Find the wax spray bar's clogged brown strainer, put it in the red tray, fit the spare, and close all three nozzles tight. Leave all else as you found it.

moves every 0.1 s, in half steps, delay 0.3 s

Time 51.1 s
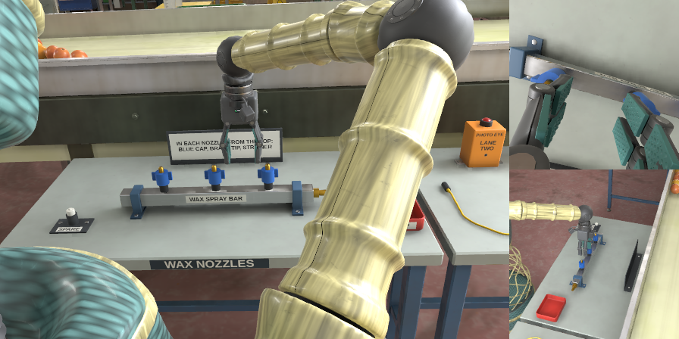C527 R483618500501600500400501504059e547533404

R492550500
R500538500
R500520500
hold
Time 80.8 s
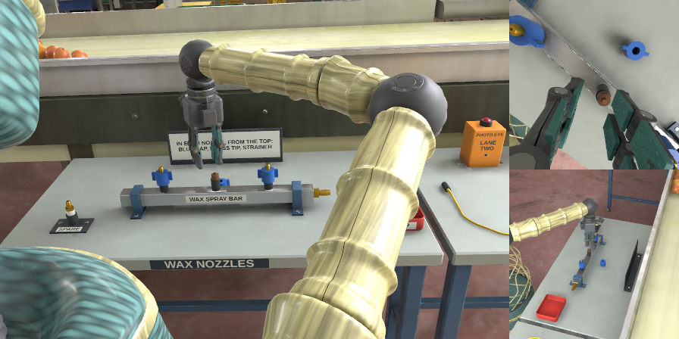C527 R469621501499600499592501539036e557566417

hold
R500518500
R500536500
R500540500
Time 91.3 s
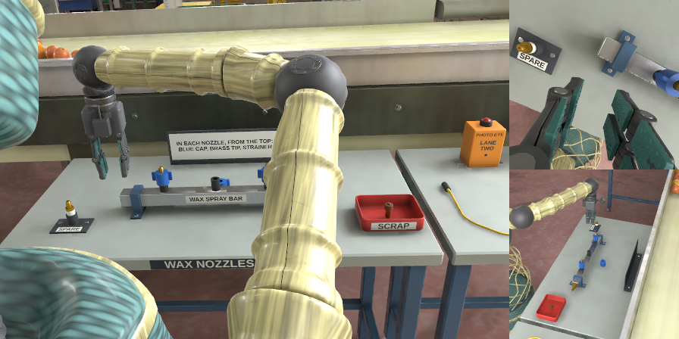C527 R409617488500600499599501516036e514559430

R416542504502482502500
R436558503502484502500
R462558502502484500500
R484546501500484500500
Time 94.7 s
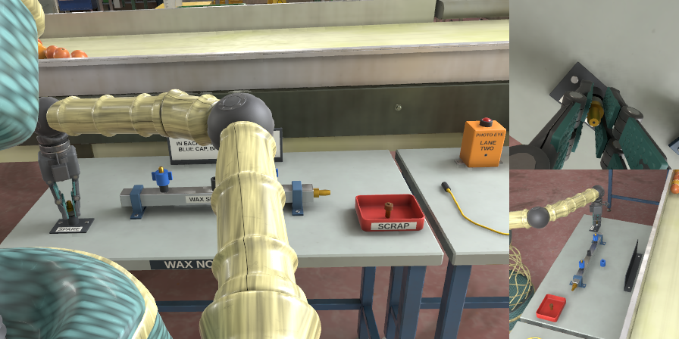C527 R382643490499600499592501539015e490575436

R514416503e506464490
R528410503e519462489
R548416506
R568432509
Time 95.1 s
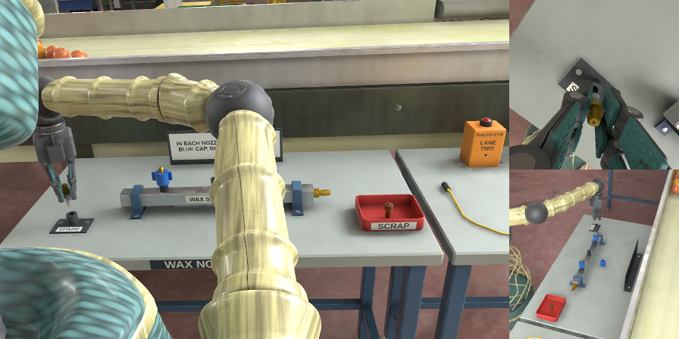C527 R384627490499600499592501539015e491567434

R586456512e571478489
R598478512e582492492
R602494513e584498492
R601498515e585500488
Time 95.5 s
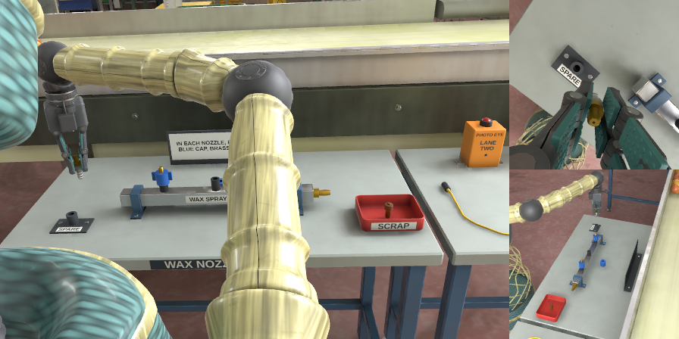C527 R398612492499600500592501539015e502560432

R600500513e583504486
R599500515500500498500e579504484
R601500515e577504481
R602498513e575504479
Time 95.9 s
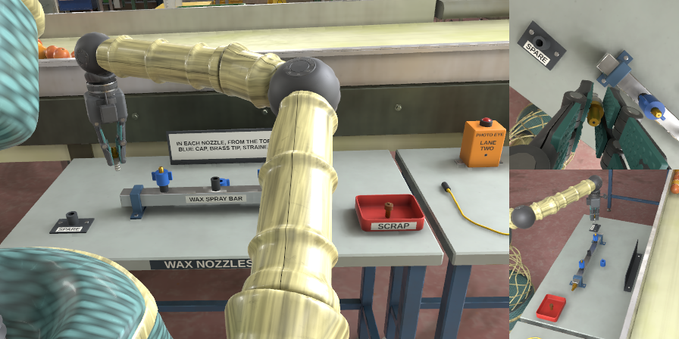C527 R420612494499600499592501539015e521560429

R600500513e573506477
R600500513e571506475
R600504513e567508475
R597508514e565512475
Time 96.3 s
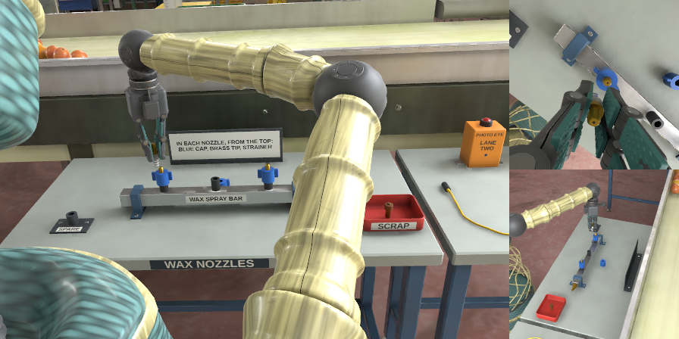C527 R442612497499600499592501539015e538561424

R591520514e559516477
R578530512e551520480
R550536506
R520534503
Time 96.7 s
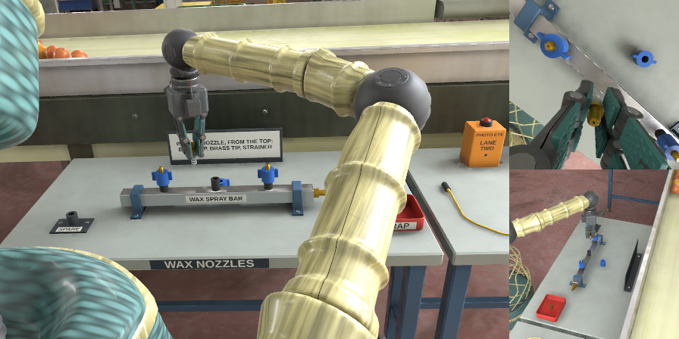C527 R464614500499600499592501539015e552564419

R504522500
hold
hold
hold
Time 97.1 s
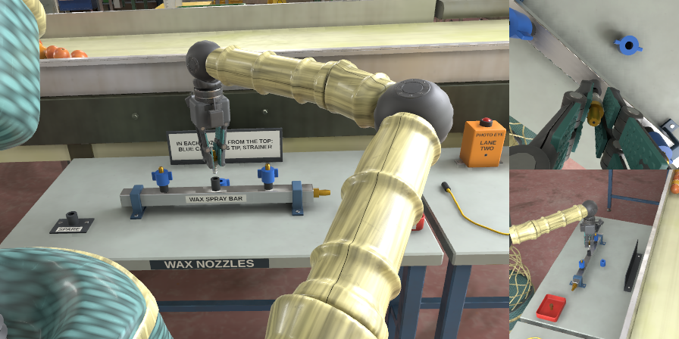C527 R471621501500600499592501539015e557567418

hold
hold
hold
R496498500
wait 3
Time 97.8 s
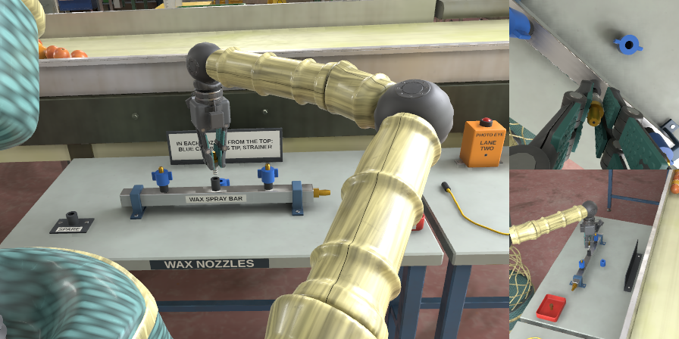C527 R471621501500600499592501539015e557567418

R502510500
R500518500
R500520500
R500516498
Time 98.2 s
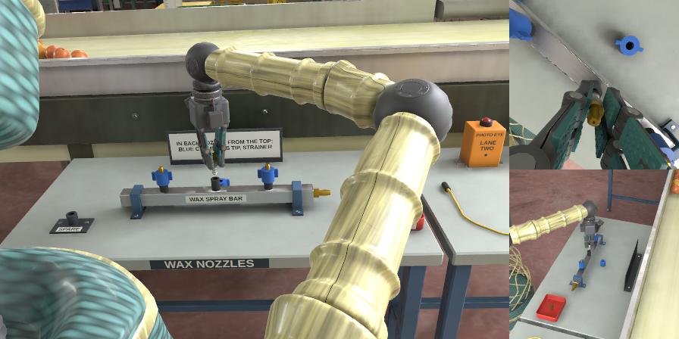C527 R471621501500600499592501539015e557568418

R500510498
Re504510500
R500500500500500500500
hold
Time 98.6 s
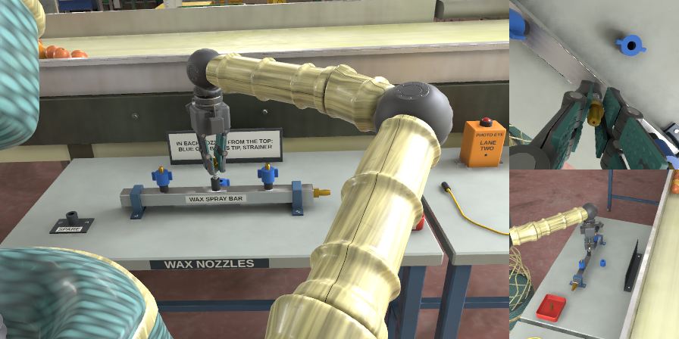C527 R471625501500600499592501539015e557569418

R500500500
R500510500
R500520500
R500524500
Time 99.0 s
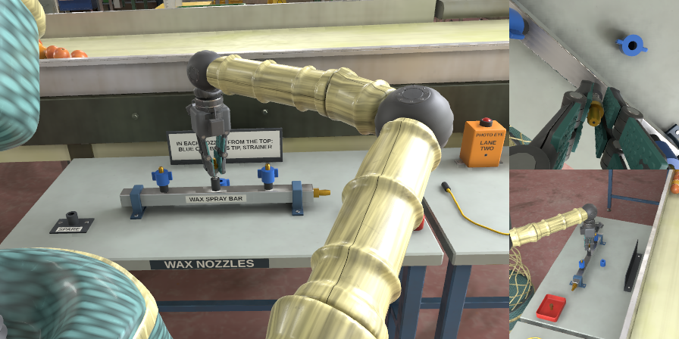C527 R471625501500600499592501539015e558570418

R500520500
hold
R500502500
hold
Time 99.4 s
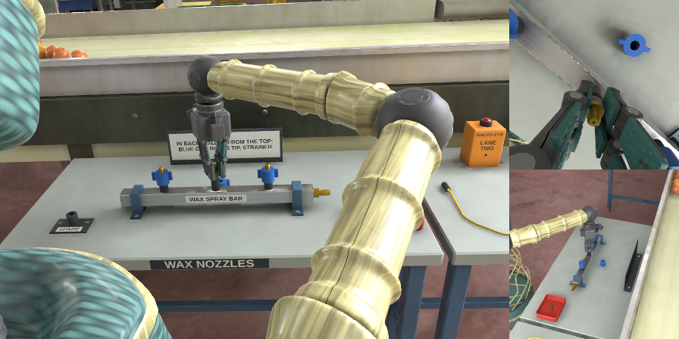C527 R471629501500600499592501539015e558572418

hold
R500502500500500500540
R500502500500500500540
R500500500500500500540
R500498500500500500522
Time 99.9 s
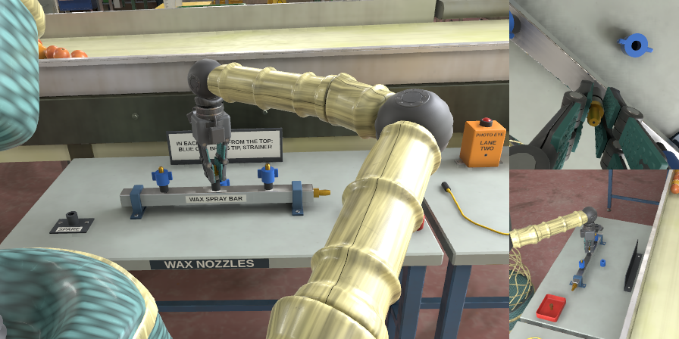C527 R471630501500600499592501539017e558572418

hold
hold
hold
hold
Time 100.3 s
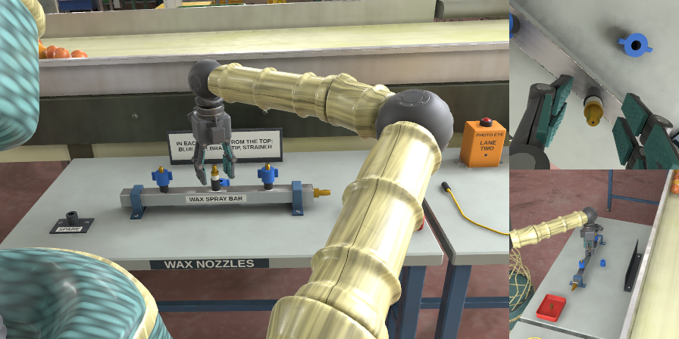C527 R471630501499600499592501539058e558572418

R498476500
R498452504e494482498
R499446526e480486507
R501462556e463492516
R502488580e449506528
R502516586e444520534
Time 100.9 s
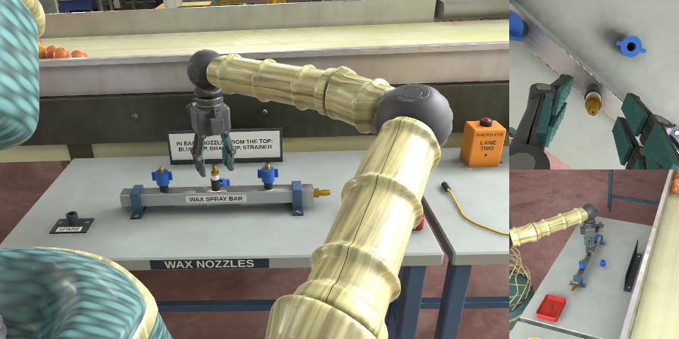C527 R471622503499600499592501539058e556569419

R501552568e459534530
R500578542e481542521
R501574518e497538512
R500552506
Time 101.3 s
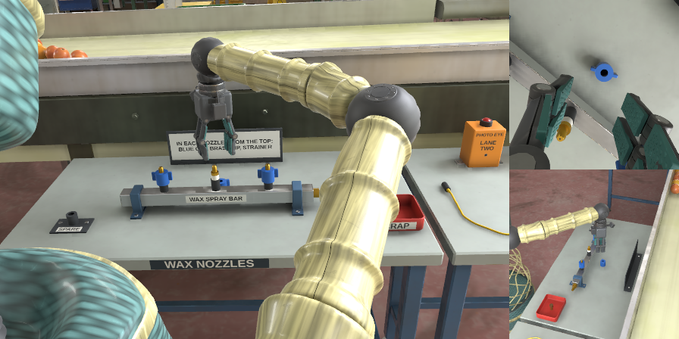C527 R471625519499600498592501539058e545573425

R498526500
R500508500502500500500
R500500500
hold
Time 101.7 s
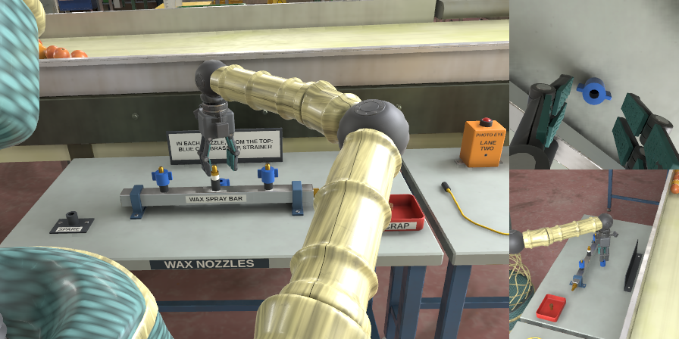C527 R472637522500600499592501539058e545578427

R498502498
R500518498
R500536500
R500548500e504526504
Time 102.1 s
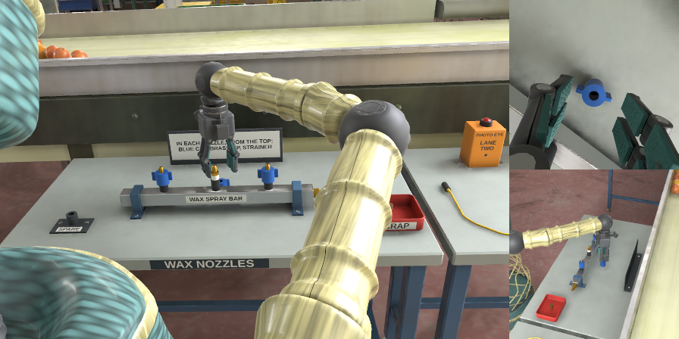C527 R472637522499600499592501539058e545578427

R500548500e504528504
R500540500e504522502
R500528500
R500516498
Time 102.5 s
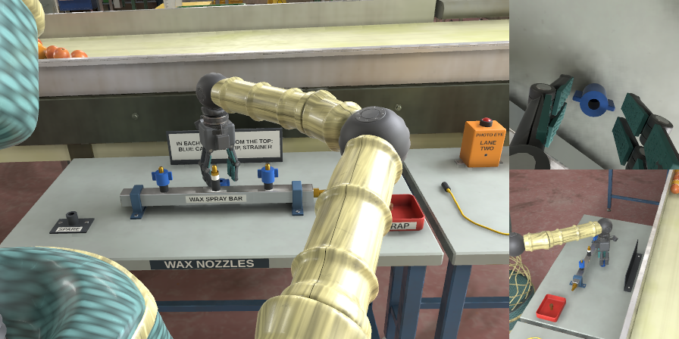C527 R472646522500600499592501539058e546583428

hold
hold
hold
R498498500500500500460
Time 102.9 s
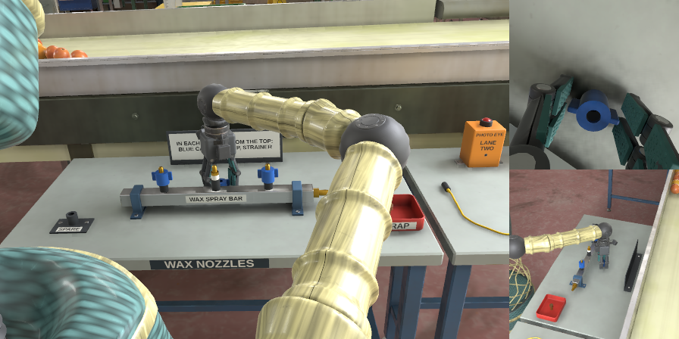C527 R472650522499600499592501539058e546585428

R498500500500500500460
R500500500500500500460
R500500500500500500470
hold
hold
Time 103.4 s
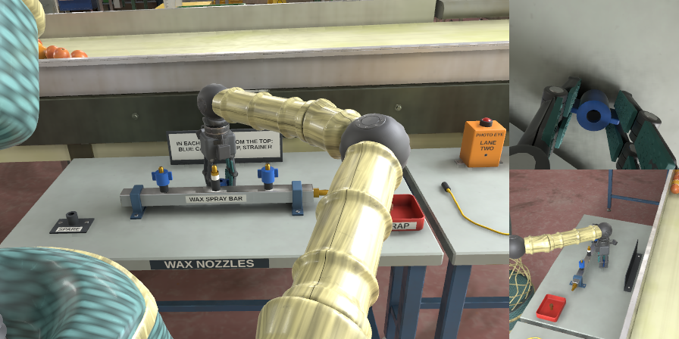C527 R472650522499600499592501539029e546585428

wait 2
R500476500
R500450500
R500420500e494466496
R498404498e492460494
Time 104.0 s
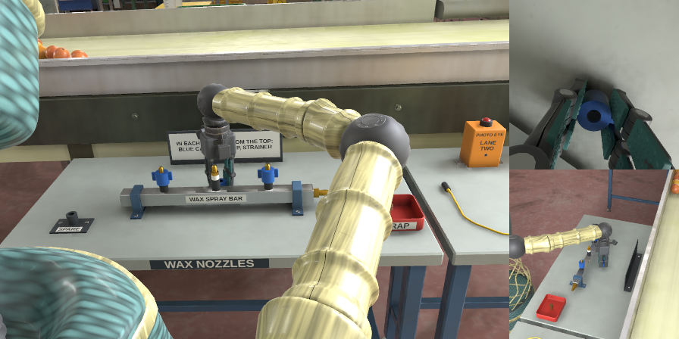C527 R472650522499600499592501539028e546584428

R498398494e492454492
R499398486e497452488
R498416464e513456481
R499438444e531462473
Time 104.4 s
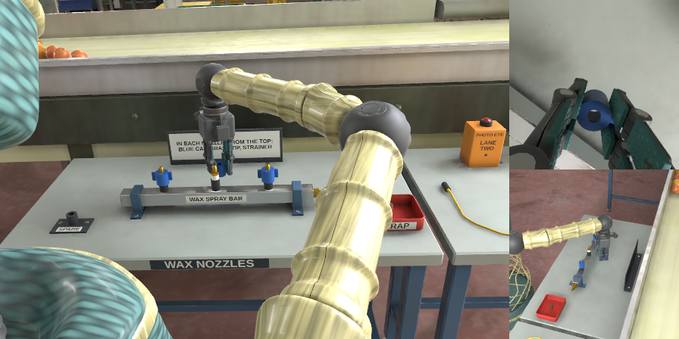C527 R472632522499600499592501539028e545575426

R497468424e545474470
R496496418e551488470
R497518436e541500478
R500526464e522508491
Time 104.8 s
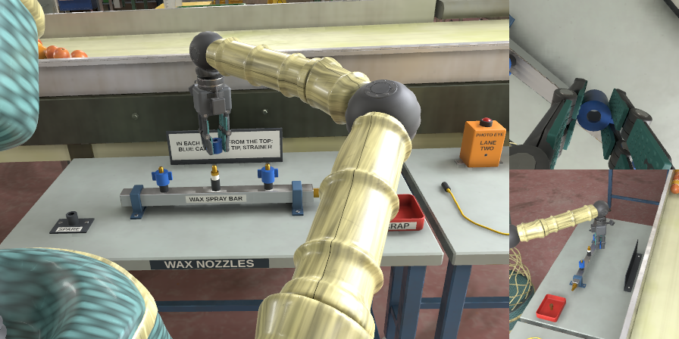C527 R471616513499600500592500539028e551567421

R499520486
hold
hold
R500516498
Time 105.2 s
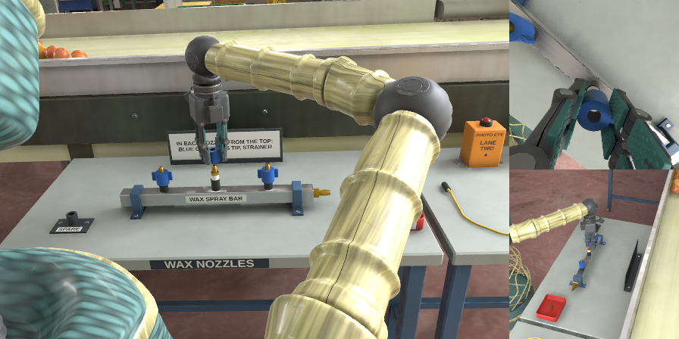C527 R470619501499600500592501539028e557567418

R500532500
R500532500
R500522500
R500516498
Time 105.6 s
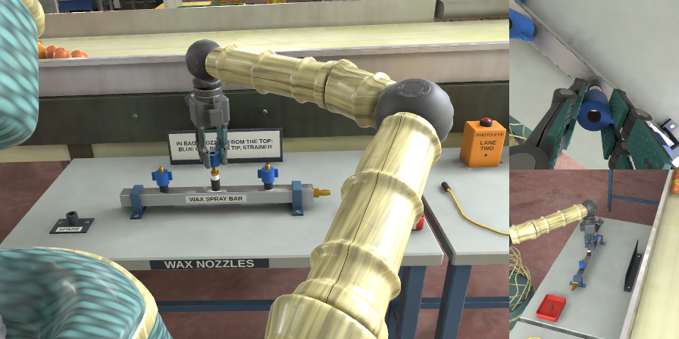C527 R471622501499600499592501539028e557568418

R500516500e502514504
R500516500
R500514500
R498512500
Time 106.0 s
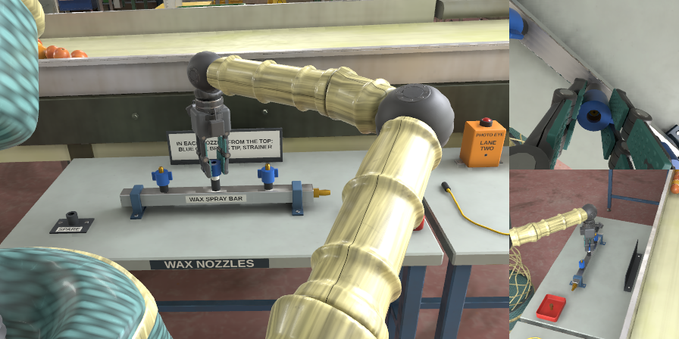C527 R471627501499600499592501539028e558570418

R498512500
R498512500
hold
hold
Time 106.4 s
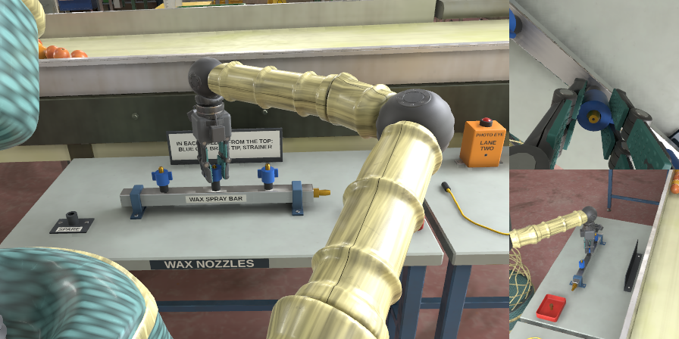C527 R471629501499600500592501539028e558571418

R500506500
R500500500
hold
R498500500
hold
R496502500
R498502500
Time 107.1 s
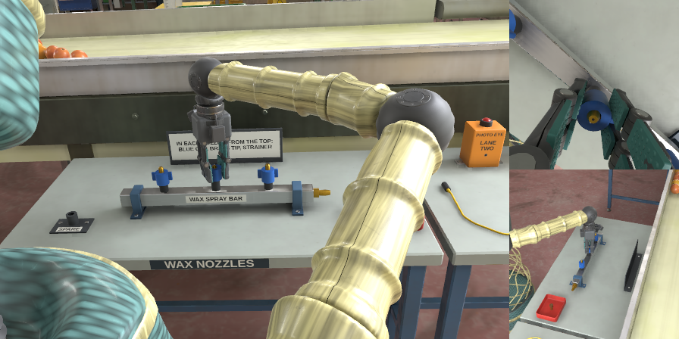C527 R471629501499600499592501539028e558571418

R500504500
R500506500
R500506500
R500502500
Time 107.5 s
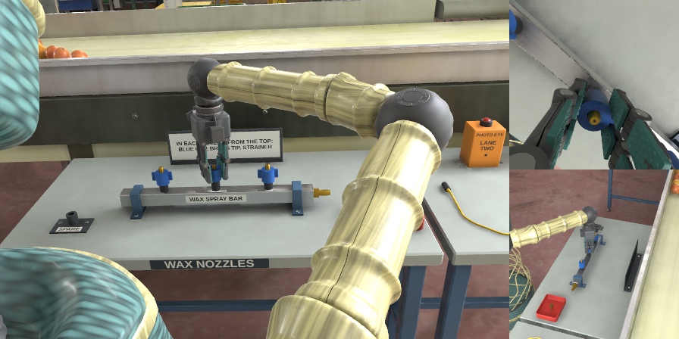C527 R470630501499600499592501539028e558571418

hold
hold
R500502500500544500500e500498500
R500502500500588500500
R500502500498604500500e496480496
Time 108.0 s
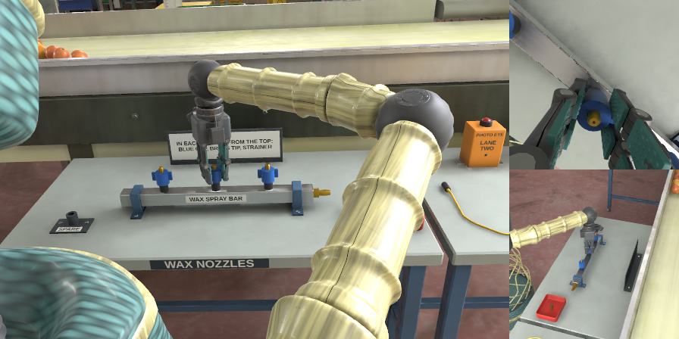C527 R471630501499600499592501539028e558571418

R500502500498606500500
R500502500498606500500e494480496
R500502500498606500500
R500502500498604500500e492476496
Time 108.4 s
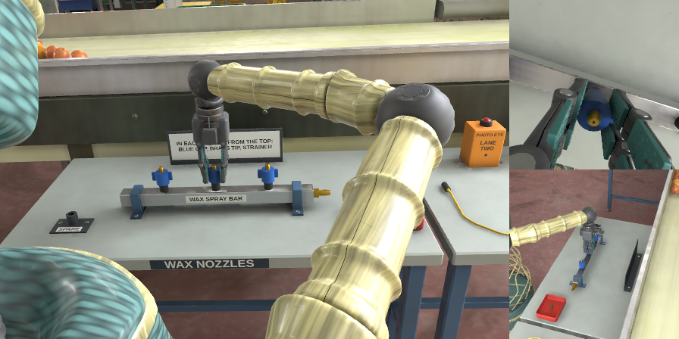C527 R470630501499600500598501478028e557567417

R500502500498606500500
R500502500498604500500e488472493
R500502500498606500500e486474495
R500502500498606500500
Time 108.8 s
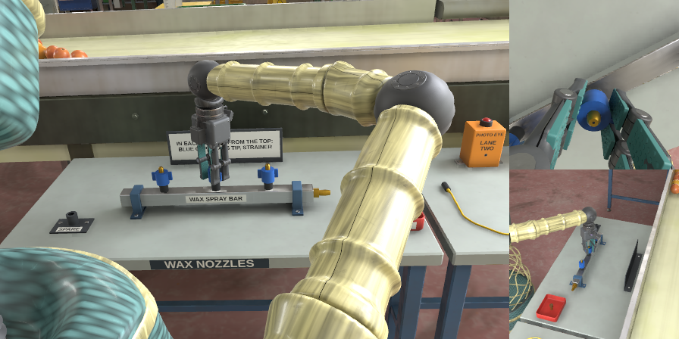C527 R470630501499600501553501415028e556561416

R500502500496604500500e482468495
R500502500496606500500e482472497
R500502500496606500500e480470495
R500502500498606500500e478468495
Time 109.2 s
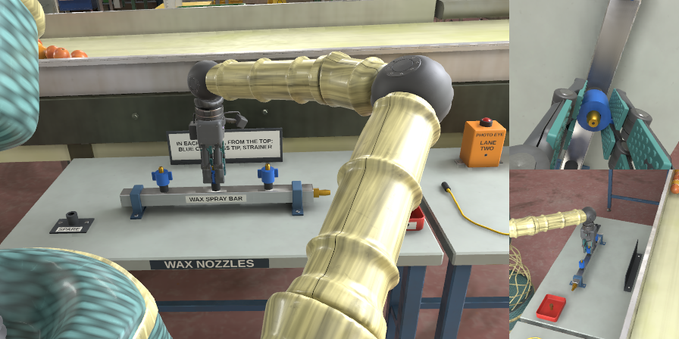C527 R470630501499600502476502403028e553555414

R500502500498604500500
R500502498496604500500e474466493
R498502498496608500500e474470493
R498502498498608500500
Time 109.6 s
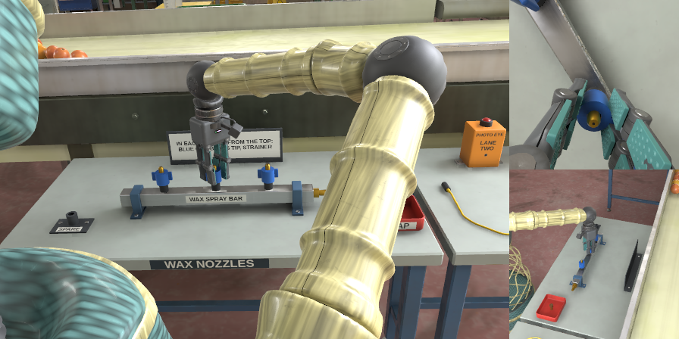C527 R471630501500600502414501449028e549547413

R498502498498610500500e468462493
R498502498498610500500
R498502498498610502500e464462490
R498502498498600500500
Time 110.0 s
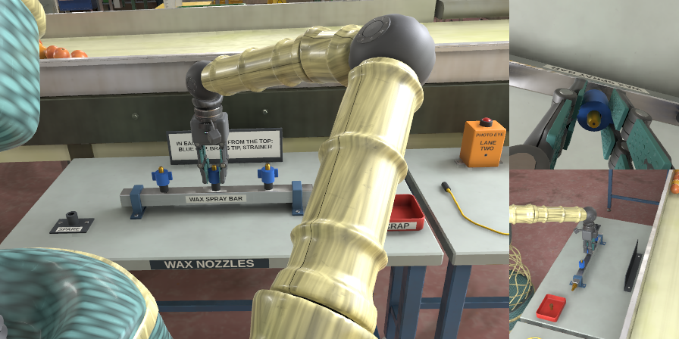C527 R471630501501600501404501528028e542539411

R498502498498570500500e474478493
R498502498498540500530
R498502498498518500500
hold
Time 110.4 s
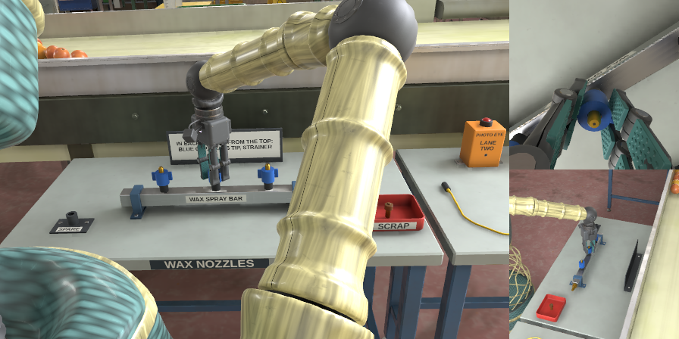C527 R471630501501600500450500587028e535531408

R498498500
R500498500500486500500
R500498500500444500500e526522507
R500500500500406500500
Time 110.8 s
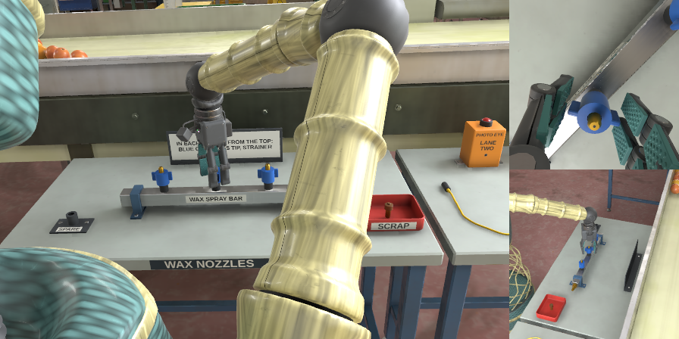C527 R470631501501600499461501592058e534531408

R502502500500392502500e542542512
R498500500502390502500e542544512
R498500500502390500500
R500500500502390500500e530542511
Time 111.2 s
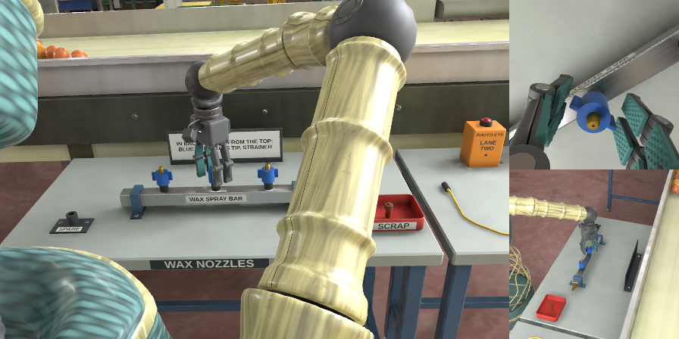C527 R471631501501600500423501563058e540537410

R500500500500392500500
R502500500500394500500e528540509
R498498500502394500500
R498500500502394500500e524538509
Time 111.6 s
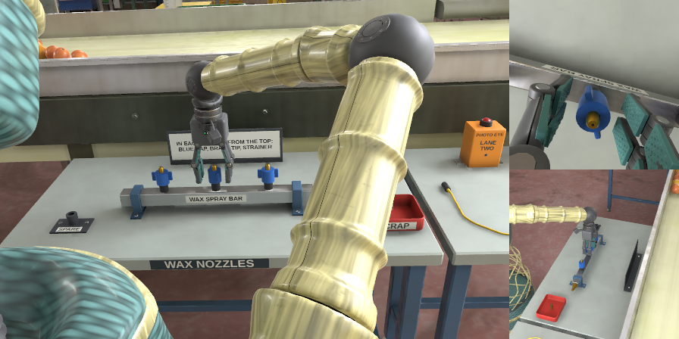C527 R470631501501600501401501486058e547546412

R500500500500394500500
R502502500500396500500e518536509
R500500500500396500500
R500500500502396500500e516532507
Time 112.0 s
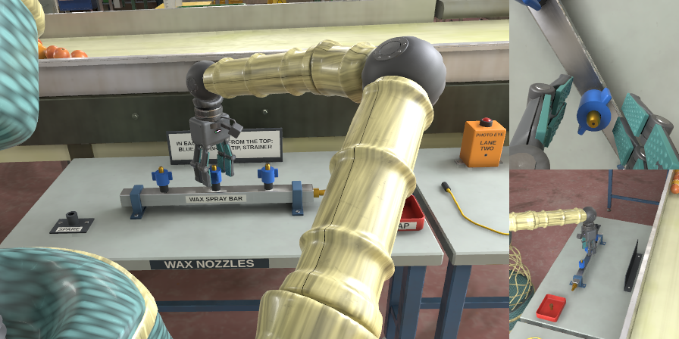C527 R470630501500600501441501419058e552553414

R498500500502396502500
R500500500500396500500e512532507
R500500500500396500500
R500500500502396500500e510530506
